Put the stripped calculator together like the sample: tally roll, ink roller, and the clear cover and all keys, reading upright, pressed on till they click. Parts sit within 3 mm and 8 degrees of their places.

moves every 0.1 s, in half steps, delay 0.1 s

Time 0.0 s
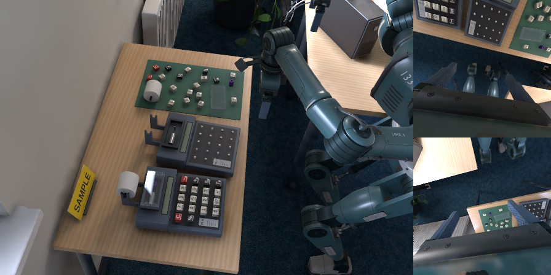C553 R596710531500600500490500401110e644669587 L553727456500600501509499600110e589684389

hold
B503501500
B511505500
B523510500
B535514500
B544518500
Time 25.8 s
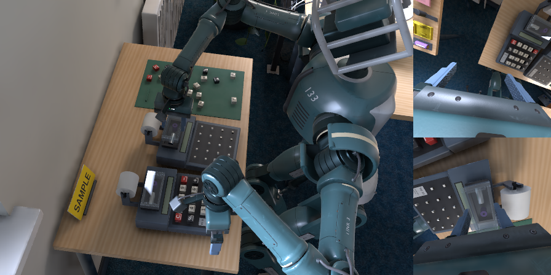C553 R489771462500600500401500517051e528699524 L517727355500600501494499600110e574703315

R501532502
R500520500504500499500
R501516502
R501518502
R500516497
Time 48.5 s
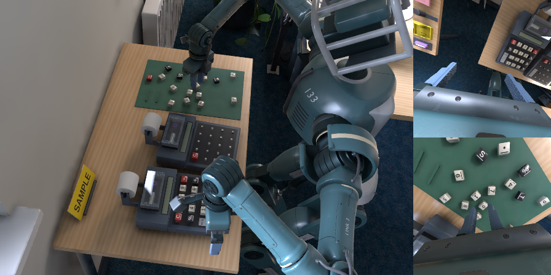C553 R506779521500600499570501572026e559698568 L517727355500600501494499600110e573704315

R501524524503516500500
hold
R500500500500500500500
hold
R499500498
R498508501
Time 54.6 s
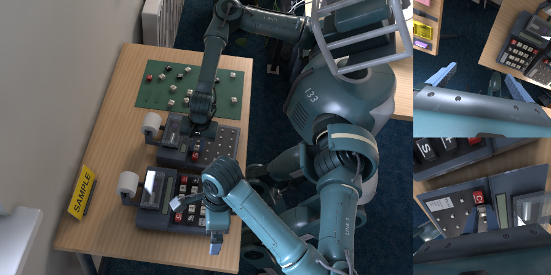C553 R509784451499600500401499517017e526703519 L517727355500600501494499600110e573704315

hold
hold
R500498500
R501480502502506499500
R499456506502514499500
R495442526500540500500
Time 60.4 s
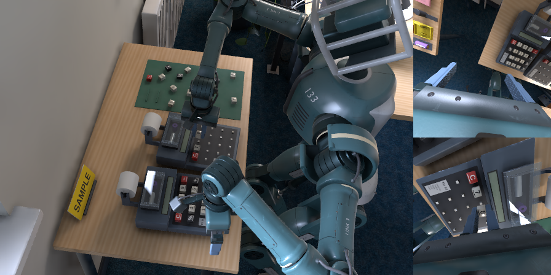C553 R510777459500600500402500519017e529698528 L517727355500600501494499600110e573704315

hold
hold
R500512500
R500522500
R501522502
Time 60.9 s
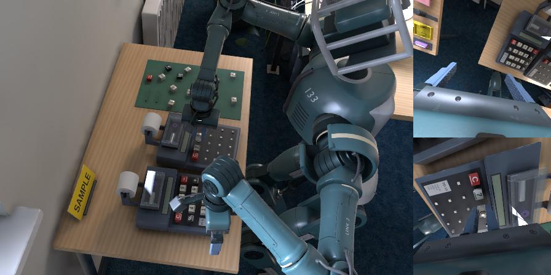C553 R510780459500600500402500517017e529699527 L517727355500600501494499600110e573704315

R500516500
R502516499
R500518500
R500520500
R500518500
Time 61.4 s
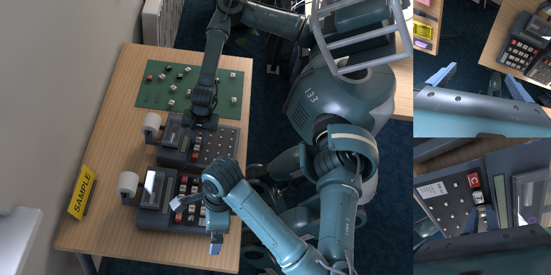C553 R510784459500600500402500517017e528702526 L517727355500600501494499600110e573704315

R501518502
R501516502
R501506502
R501498502
R501494502
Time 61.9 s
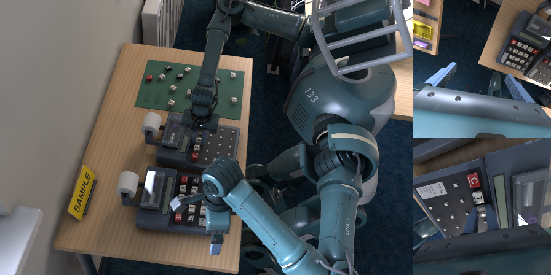C553 R510784459500600500402500517017e528703526 L517727355500600501494499600110e573704315

hold
hold
hold
R500500500500500500500
hold
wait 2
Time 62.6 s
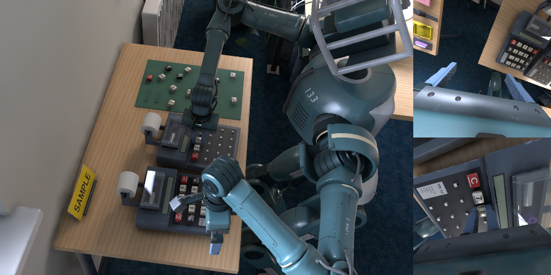C553 R510784459500600499402500518017e528703527 L517727355500600501494499600110e573704315

R500500500500500500510
R500500500500500500508
hold
hold
R500498500
R500478503501498502500
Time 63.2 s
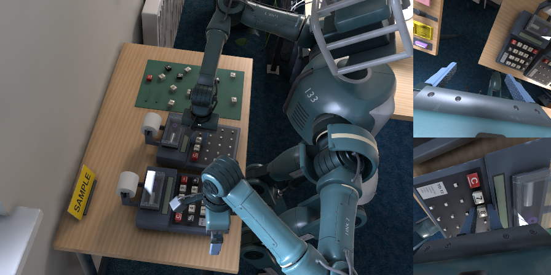C553 R510784459500600499402500518025e528703527 L517727355500600501494499600110e573704315

R498454507501494502500
R486438535500484500500
R473438570502472499500
R461456602502462499500
R455480616499454498500
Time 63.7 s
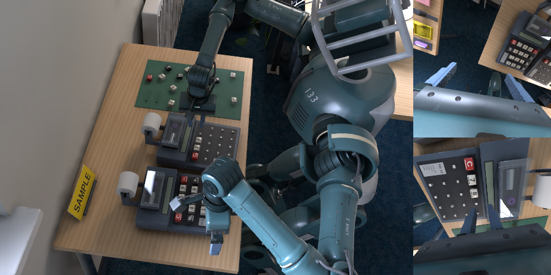C553 R506771469499600500400499502025e532697534 L517727355500600501494499600110e573704315

R453498623499450498500
R454508625502448499500
R455516624503448500500
R454520622500448500500e532516543
R455530616500452500500e528516534
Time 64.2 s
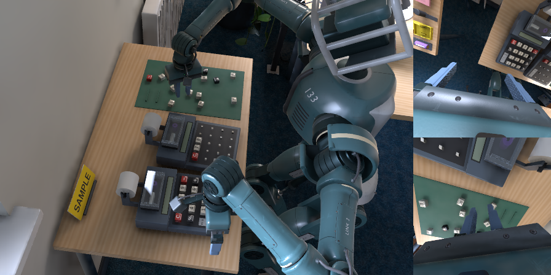C553 R493772502500600500410500457025e543700554 L517727355500600501494499600110e573704315

R459540608500458500500
R472548579503470500500
R482546543503482500500
R493532518501490502500
hold
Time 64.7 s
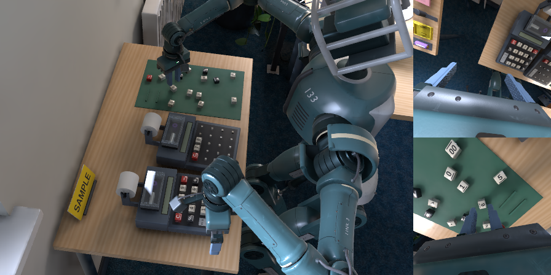C553 R485783523500600500426500433025e547706559 L517727355500600501494499600110e573704315

R500500500500500500500
hold
hold
hold
hold
R502512496
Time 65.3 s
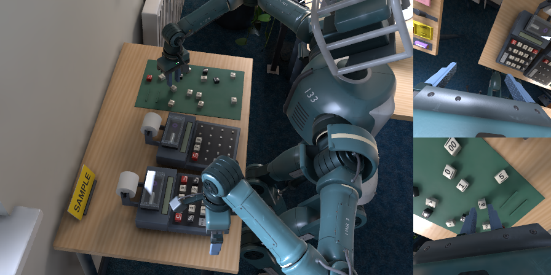C553 R485783524500600500426500433025e547706559 L517727355500600501494499600110e573704315

R502524493
R504532495
R502530499
R500522500
R500514500500502500484
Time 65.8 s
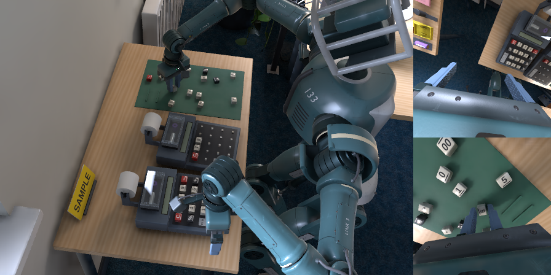C553 R486790523500600500426500433025e546709558 L517727355500600501494499600110e573704315

hold
hold
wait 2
R500498500
R499492498
R502474493500504500500
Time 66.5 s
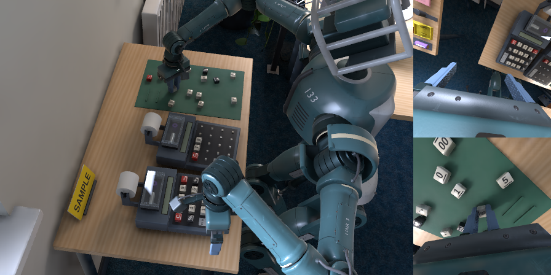C553 R486791523500600500426500433017e546710558 L517727355500600501494499600110e573704315

R508456481500512500500
R525446446500526500500
R539446413500542500500e490464487
R550456390500552500500e482464476
R554470382500558500500
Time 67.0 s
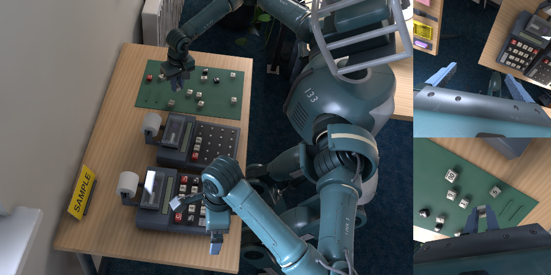C553 R491780512500600500414500449017e546704558 L517727356500600501494499600110e573704315

R554480379500560500500
R554484379499560498500
R554492379499556498500
R550502387498548501500
R539516418498534501500e469498443
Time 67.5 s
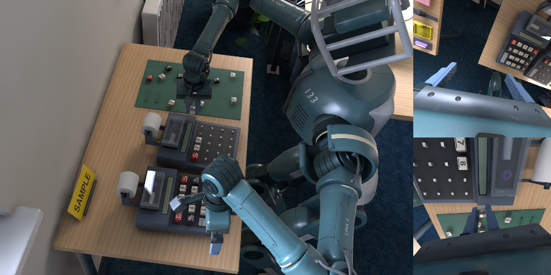C553 R505774479500600500400500499017e536699544 L517727355500600501494499600110e573704315

R523524450498520501500
R510518477
R504508495499502498500
hold
hold
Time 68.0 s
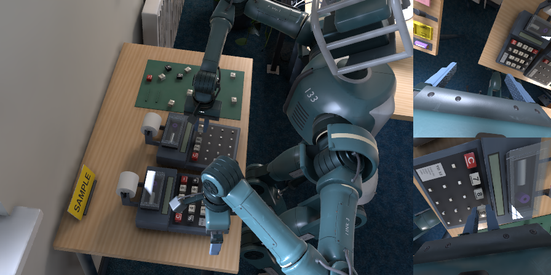C553 R511778467500600500401500516017e532700535 L517727355500600501494499600110e573704315

R499510498
R498522497
R498524497
R499518498
R503516500
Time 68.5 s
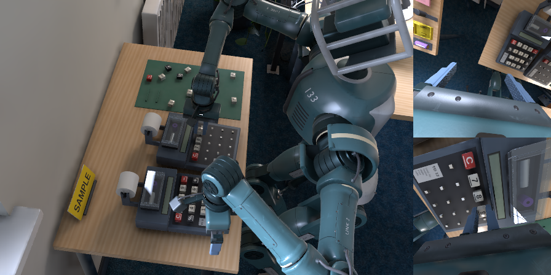C553 R511781466500600500401500517017e531702534 L517727355500600501494499600110e573704315

R501516502
R498520501
R500520500
hold
R498516501
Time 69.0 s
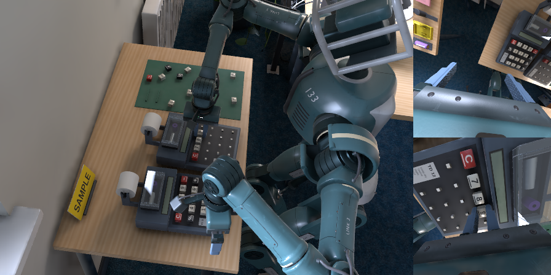C553 R511784466500600500401500517017e531703534 L517726355500600501494499600110e573704315

R498506501
R498496501
R498494501
hold
hold
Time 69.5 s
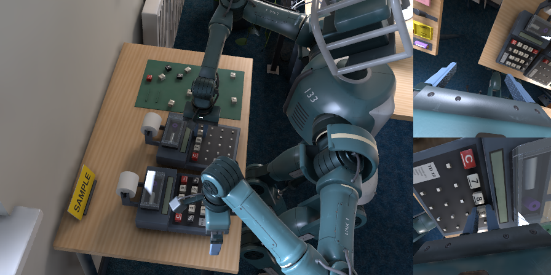C553 R511784466501600500401501516017e531703534 L517727355500600501494499600110e573704315

hold
R500500500
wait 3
R500500500500500500510
R500500500500500500508
hold
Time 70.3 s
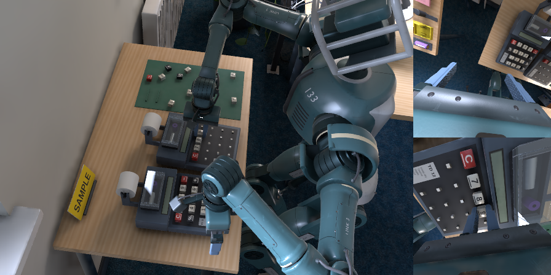C553 R511784466500600500401500517021e531703534 L517727355500600501494499600110e573704315

hold
R500498500
R500478500
R497452502
R479438528501500502500
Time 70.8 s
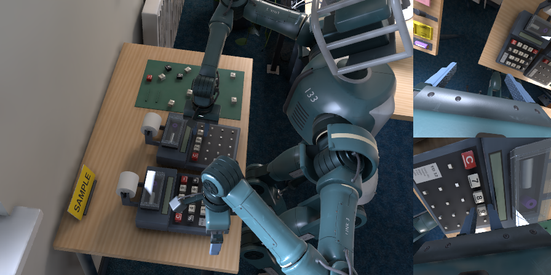C553 R511781466500600500401500516025e531703534 L517727355500600501494499600110e573704315

R456440561
R436458588
R427478603
R423496608502498499500
R425504609502496499500
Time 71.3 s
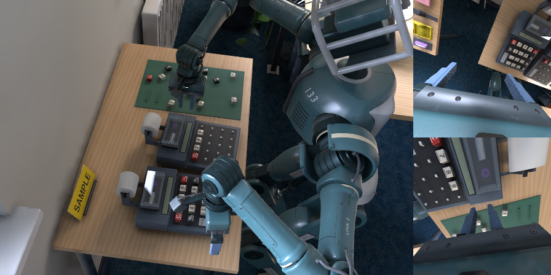C553 R496770487500600500401500516025e537698546 L517727355500600501494499600110e573704315

R423508611
R423510611500498500500
R423514608
R425518607501498502500
R427528603
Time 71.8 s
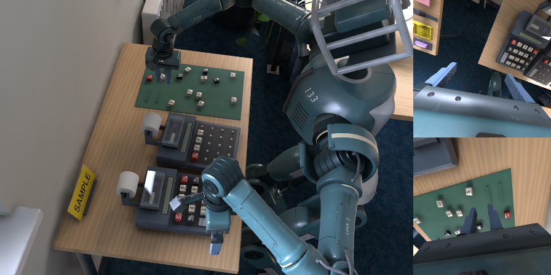C553 R476772516501600499401501514025e541703551 L517727355500600501494499600110e573704315

R431538595501498502500
R449544569
R470546537501498502500
R486532515
hold
